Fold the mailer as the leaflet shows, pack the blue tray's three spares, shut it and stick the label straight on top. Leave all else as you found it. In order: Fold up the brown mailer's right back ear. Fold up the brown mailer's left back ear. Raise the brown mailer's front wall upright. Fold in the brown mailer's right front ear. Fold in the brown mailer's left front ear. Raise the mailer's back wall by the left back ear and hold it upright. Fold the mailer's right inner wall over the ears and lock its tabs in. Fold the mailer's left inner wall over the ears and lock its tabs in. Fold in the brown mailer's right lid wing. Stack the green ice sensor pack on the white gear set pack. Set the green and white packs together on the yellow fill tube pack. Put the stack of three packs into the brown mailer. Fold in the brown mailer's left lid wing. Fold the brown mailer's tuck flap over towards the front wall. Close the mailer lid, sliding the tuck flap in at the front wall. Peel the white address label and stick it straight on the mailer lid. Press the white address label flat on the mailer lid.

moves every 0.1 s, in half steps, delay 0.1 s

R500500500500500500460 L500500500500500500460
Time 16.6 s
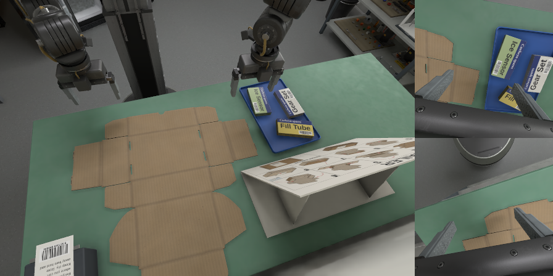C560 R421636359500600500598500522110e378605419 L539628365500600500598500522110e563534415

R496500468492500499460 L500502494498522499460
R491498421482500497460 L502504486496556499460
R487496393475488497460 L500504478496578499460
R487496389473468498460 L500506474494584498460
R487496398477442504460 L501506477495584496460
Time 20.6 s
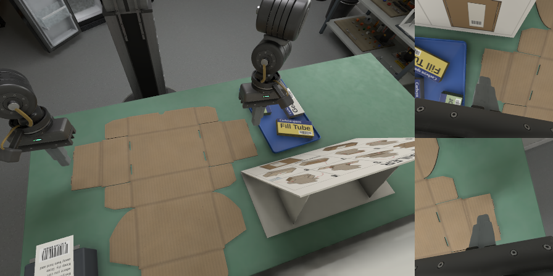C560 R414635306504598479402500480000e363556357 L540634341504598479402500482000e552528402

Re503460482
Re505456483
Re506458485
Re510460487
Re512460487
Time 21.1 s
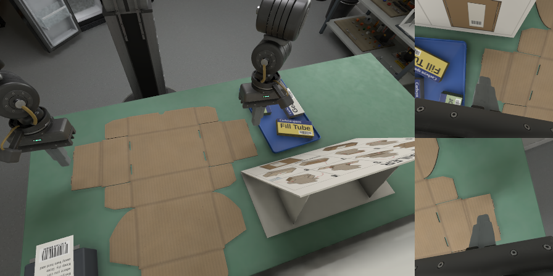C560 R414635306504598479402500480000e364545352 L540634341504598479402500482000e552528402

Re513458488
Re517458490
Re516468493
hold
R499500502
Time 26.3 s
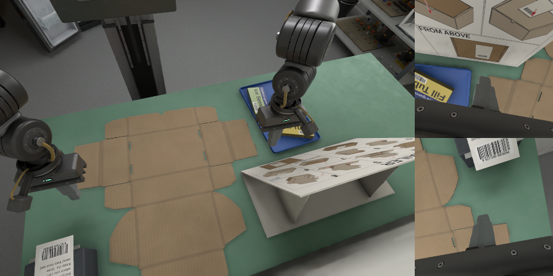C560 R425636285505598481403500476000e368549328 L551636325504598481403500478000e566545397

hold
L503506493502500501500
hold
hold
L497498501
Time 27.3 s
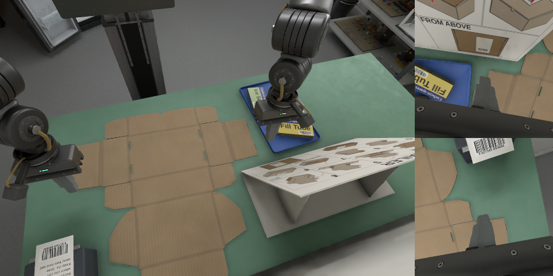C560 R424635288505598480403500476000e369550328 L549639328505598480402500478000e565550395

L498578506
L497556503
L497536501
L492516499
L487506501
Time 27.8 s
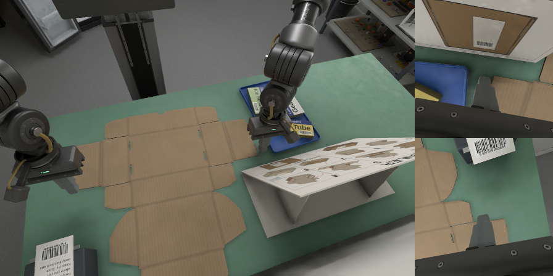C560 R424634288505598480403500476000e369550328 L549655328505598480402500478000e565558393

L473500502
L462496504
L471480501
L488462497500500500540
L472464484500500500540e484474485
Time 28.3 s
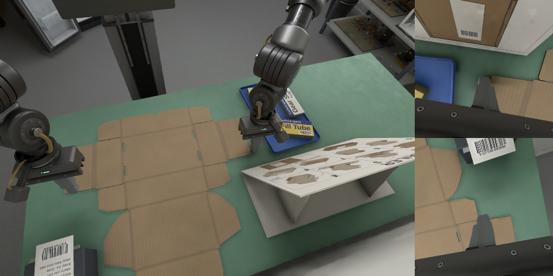C560 R424635288505598480403500476000e369550328 L542653329505598479402500478000e563556392

L438476473500500500540e460480460
L415484464500500500540
L412490462500500500535
L415494464500498500500
L416494462
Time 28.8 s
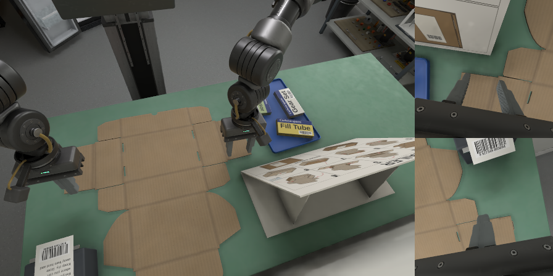C560 R424635288505598480403500476000e369550328 L527647322505598479402500478058e553554383

L415496464
L414496463
L414496461
R498502499 L414498463
R499510502 L415498464500498500500
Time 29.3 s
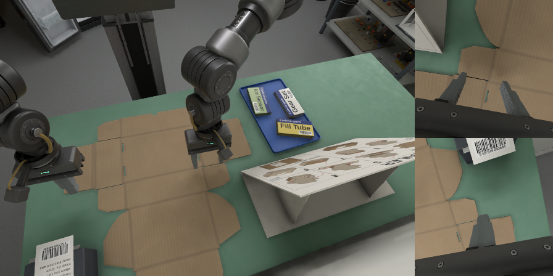C560 R424635288505598480403500476000e369550328 L504646311505598479403500477064e535555370

R500520504 L417500464
R500528504 L447520476
R499528504 L480544492e473528491
R500528504 L501552498e489526496
R503526503 L504542500e494524498
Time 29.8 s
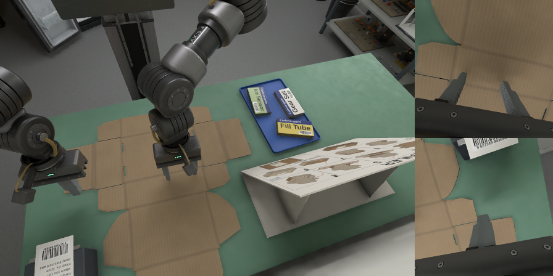C560 R424640289505598480403500476000e369553328 L487651305505598480403500476064e517560364

R501516503 L502524501
hold
hold
R501502496
R503504497
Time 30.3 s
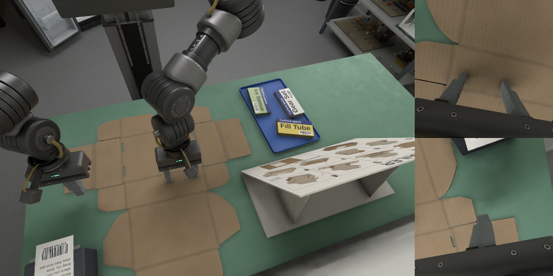C560 R424644289505598480403500476000e369555328 L487655304505598479403500476064e517562363

R506532491
R508562486500498500500
R507562488
R505542493
R509518499
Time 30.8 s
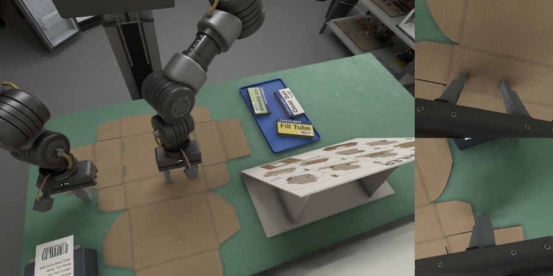C560 R425653288505598480403500476000e372562328 L487655304505598479403500476064e517562363

R514508503
R518502503
R518502503
R513502501
hold
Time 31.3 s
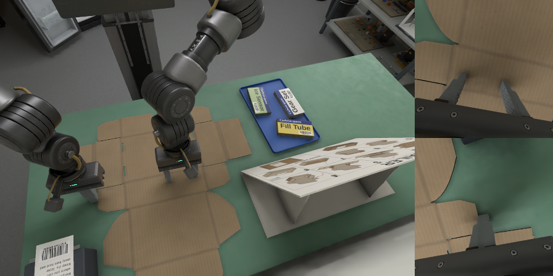C560 R428656288505598479403500476000e375564328 L487655304505598479403500476064e517562363

R511494500
R511484500
R514472502
R518466503
R525462503
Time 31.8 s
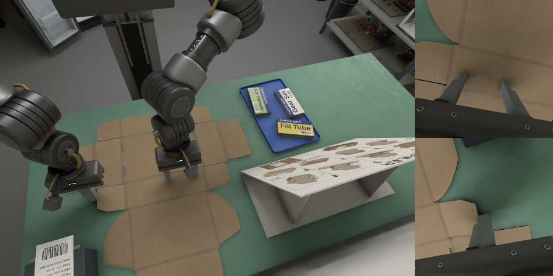C560 R428652288504598479403499476000e375562328 L487655304505598479403500476064e517562363

R530462506
R538466507
R544472509
R556482512
R563496515
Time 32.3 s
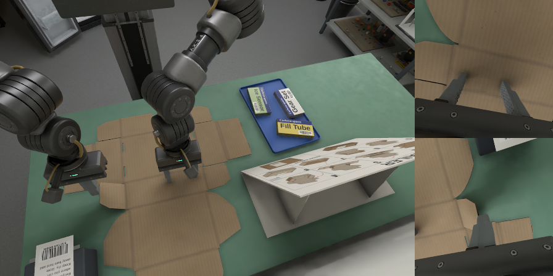C560 R434642290504598479403499476000e380556329 L487655304505598479403500476064e517562363

R562508512
R558520512
R549532511500500500500
R544540509
R532542506
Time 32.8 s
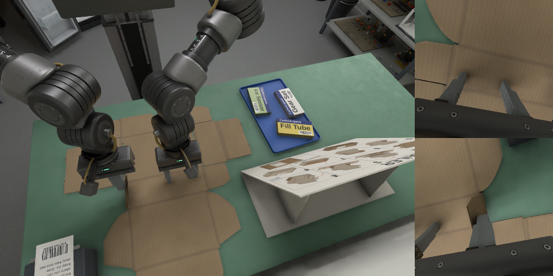C560 R451646294505598480403500476000e397560332 L487655304505598479403500476064e517562363

R520544504
R511540500
R505534498 L501512503
R503520497 L503488503
L510462506502500501460
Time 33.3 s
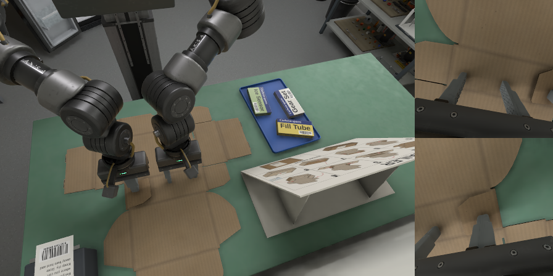C560 R455654295505598479403500476000e400565334 L487655304505598478403500476064e517562363

L538452513500498500460
L562466527502500501460
L581482530502500501460
L585490525500500500466
L587496520
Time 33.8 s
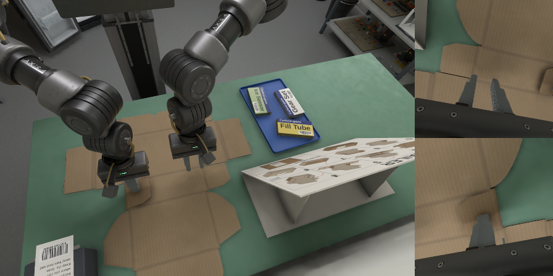C560 R455654295505598479403500476000e401565334 L501645311505598479403500476014e534554370

L585504513502500501500
L589512508
L585516504
L556512501
hold
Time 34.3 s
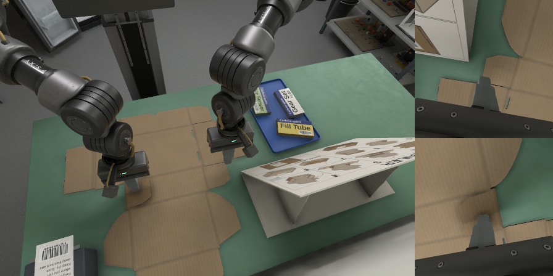C560 R455654295505598480403500476000e401565334 L522646314505598479403500476000e546555377

hold
hold
hold
hold
L502504494
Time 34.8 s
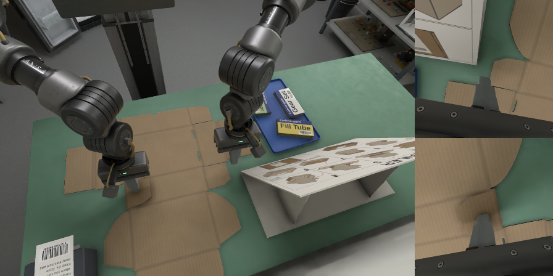C560 R455654295505598479403500476000e401565334 L525647315505598479403500476000e548555378

L503504493
hold
L501504496
hold
hold
L505524493
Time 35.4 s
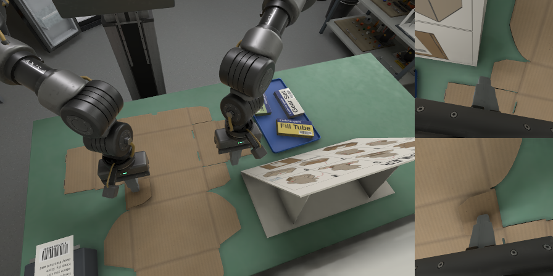C560 R455654295505598479403500476000e401565334 L525647314505598479403500476000e547555378

L508544490502500501500
Re502506501 L506546491e489522491
L499534493
L491518494
L487508495
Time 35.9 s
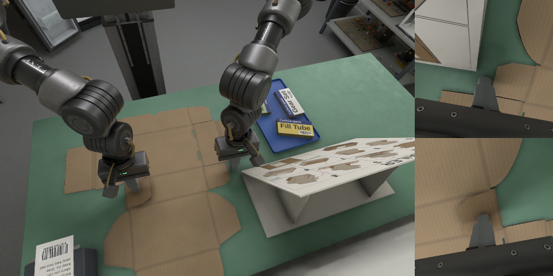C560 R455654295505598479403500476000e401565334 L525655313505598480403500476000e545560376

L481504493
L480504492
hold
hold
L491496494
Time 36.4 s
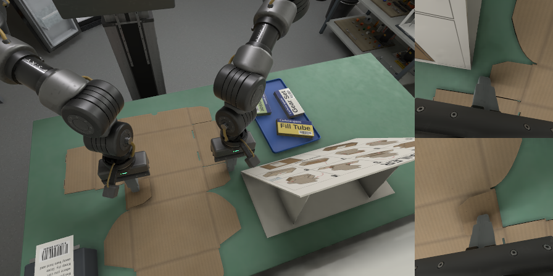C560 R455654295505598479403500476000e401565334 L523655313506598480403501475000e543560375

L490484494
L486472492
L482466491
L476464490
L470464490
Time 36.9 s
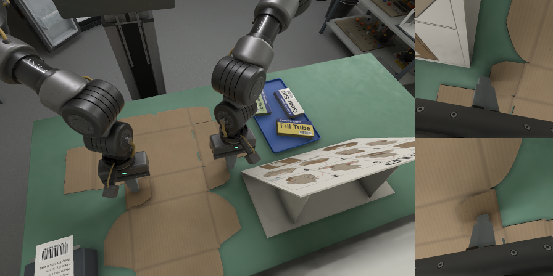C560 R455654295505598479403499476000e401565334 L521648312506598480403501475000e543556375

L462468487
L457474485
L445484482
L437500481
L439512480
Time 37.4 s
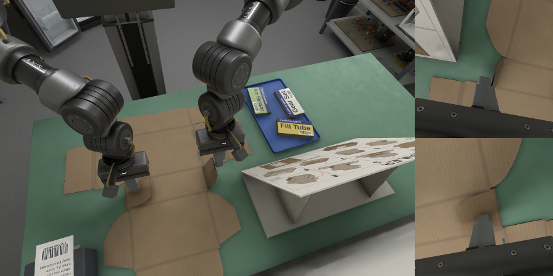C560 R455654295505598479403500476000e401565334 L511641310505598480403500476000e538552372

L445522482
L452534485
L458542485
L470546488
R501514498 L482542491
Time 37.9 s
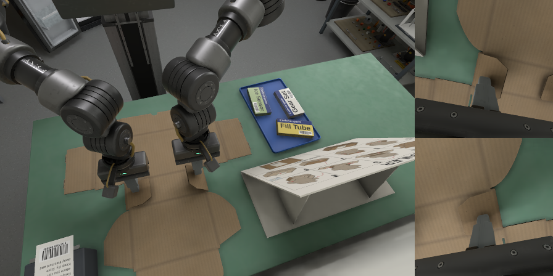C560 R455654295505598479403500476000e401565334 L497648306505598480403500476000e527557367

R499496497 L491540494
R493476495 L497534497
R480456492 L499520497
R465450490 L500516500
R455450484 L504498501
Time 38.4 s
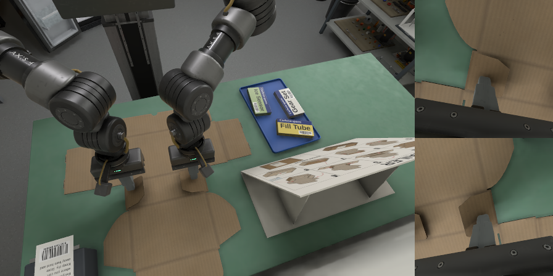C560 R452647295505598479403500476000e398561333 L496654305505598479403500475000e523562365

R451454489503504499500 L512476503
R458466530508528497500e454456492 L525456503e522458509
R472478579513554494500e467450497 L534446512e531454515
R484492604517566494500e478464500 L547444517
R495500604518568492500e486488498 L551452518
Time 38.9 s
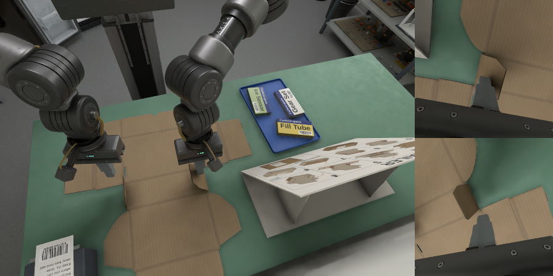C560 R442638303504599484400504502000e385550330 L501645307505598480403500476000e528555367

R505508601518570492500e494494500 L527470528
R513512600518570492500e500502500 L495488543
R517510602518568492500e504506500 L480494555
R518510604519568490500e504508500 L475496552500500500540
R519514603519570490500 L457504532500500500540
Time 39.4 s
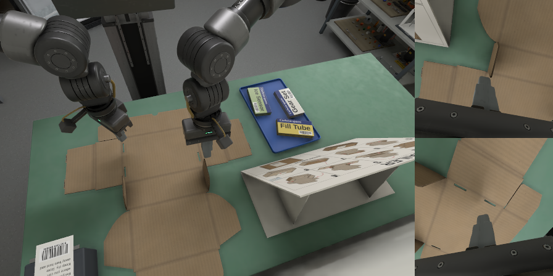C560 R445640334507600499427506568000e384549330 L503638318505598479403500476000e539548373

R516520599520570493500 L440516510503500499540
R513526596520570493500 L431530494503500499540
R510530593516564492500 L438540488500500500540
R511534595511540494500 L454552486500500500540
R509534590e536534508 L474558485500500500540
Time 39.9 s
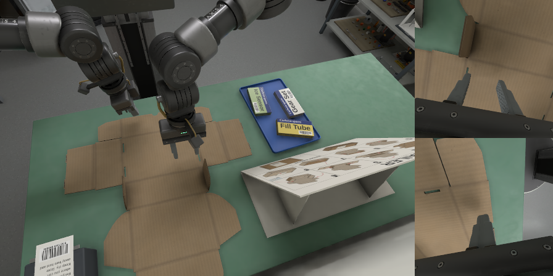C560 R448646357515599507472498596000e384559329 L489645318505598480403500476057e530553368

R506524554 L490550487499500502532
R503508519 L498538495
L498532499
L498530499
R499502497 L497532501
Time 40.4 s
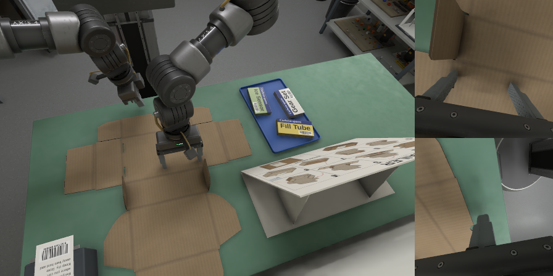C560 R449650367516598507474497597000e390563330 L487655316505598480403500475096e524561366

hold
R501504492502502501500
hold
R500502494
R500512485
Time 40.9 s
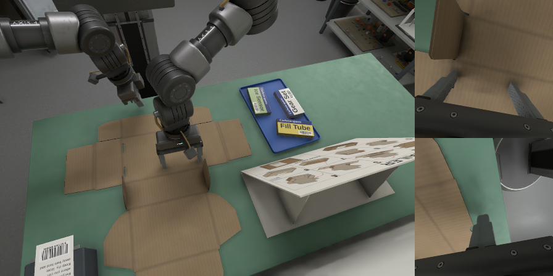C560 R449650367516598507475497597000e390564330 L487655316505598479403500475096e524561366

R498522478
R497528480
R499528487
R503518486500502500500
R506506481
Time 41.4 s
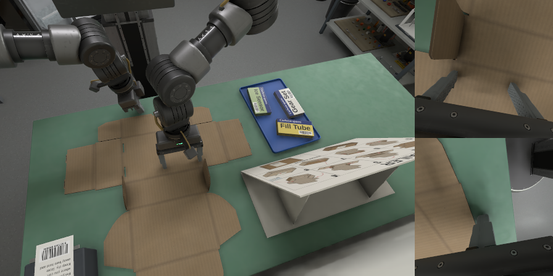C560 R449656364516598507475497597000e388568330 L487655316505598479403500475096e524561366

R507504477
R506504479
L497532501
R503502486
R503494486
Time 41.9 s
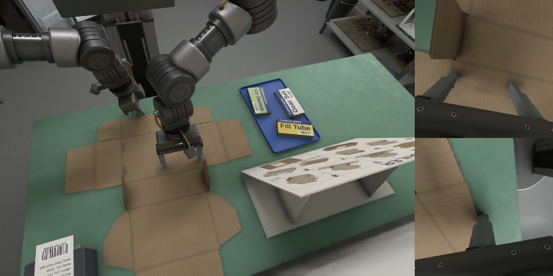C560 R449656362516598508476496597000e387568330 L487655316505598479403500475096e524561366

R504482484
R505470483
R509464478
R509460471
R512458464
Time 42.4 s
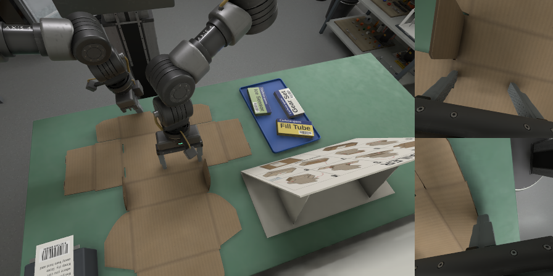C560 R449649360515599508476495597000e387564330 L487655316506598479403500475096e524561366

R515464457493502497500
R516470448485502494500
R520482439475504492500
R521498431467506491500e511476504
R521518427463508489500e516494504
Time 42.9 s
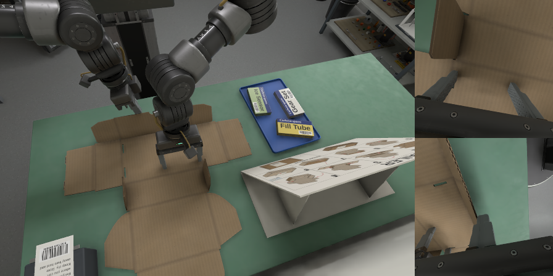C560 R452640350519598496478508597000e386555330 L487655316506597478403500475096e524561366

R518522429463506489500
R517528438465506490500
R514536443468506494500 L499532502
R511540451473506493500
R510542459481504494500
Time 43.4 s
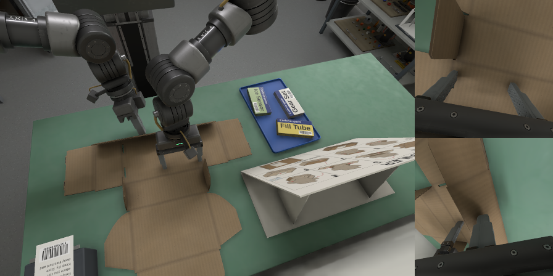C560 R456646335525590465485540590000e391558331 L487655316505598479403500475096e524561366

R508536471490502498500
R505532478
R504530480
hold
R503526482
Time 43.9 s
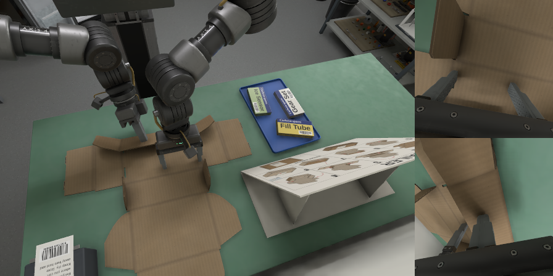C560 R457649332526587457487547587000e393562331 L487655316506597478403500475096e524562366

R502520486504500501500
R497496503514498503500
R493472523527496507500
R488460547536494508500
R482460560536494508520e482462497
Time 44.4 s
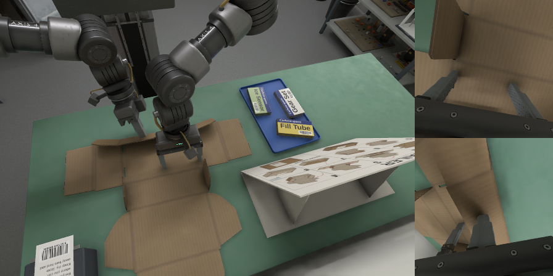C560 R456645336524592469484535592000e391559331 L487655316505598479403500475096e524561366

R469478550526494510500e484472498
R457496537517496511500e484484498
R449506531514498512500e485478500
R449508529512498513540e487470499
R448506527512498513500e486482498
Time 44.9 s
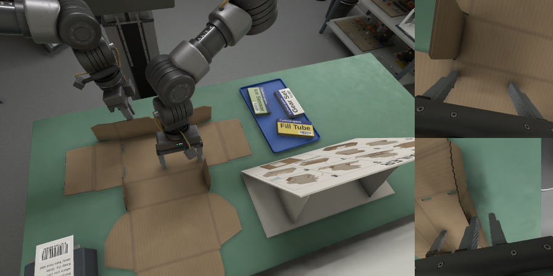C560 R446641348516598488478515596027e386552330 L487655316505598479403500475096e524561366

R445506523512498513500e483490500
R443508522510498513500
R439506523510500513530
R419506524510500513500
R407510523508500512500
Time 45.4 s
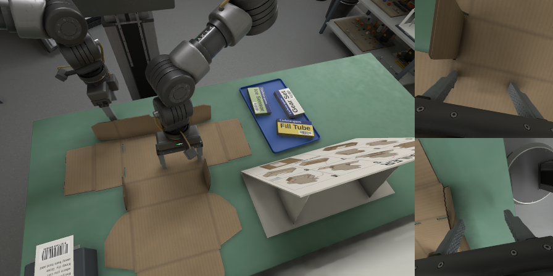C560 R430642356504600497476504597082e380549329 L487655316505598479403500475096e524561366

R436508515
R478504502
hold
R504502495
R501508492
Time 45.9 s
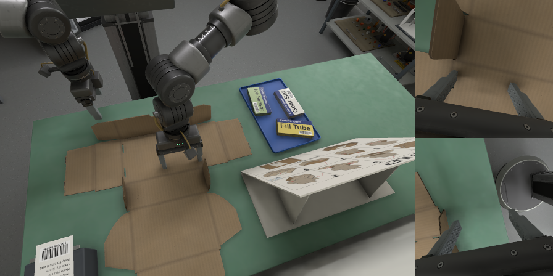C560 R418643359500600500476501597090e372549329 L487655316505598479403500475096e524561366

R492530471502498501500
R486552449
R494546435502498501500e469530496
R507526429e487508499
R521510431
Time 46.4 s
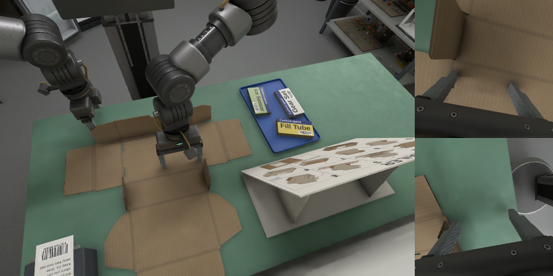C560 R417651349500600501475499597090e367556328 L487655316505598479403500475096e525561366

R531506433
R543504442
R553502454
R563500472
R569498483
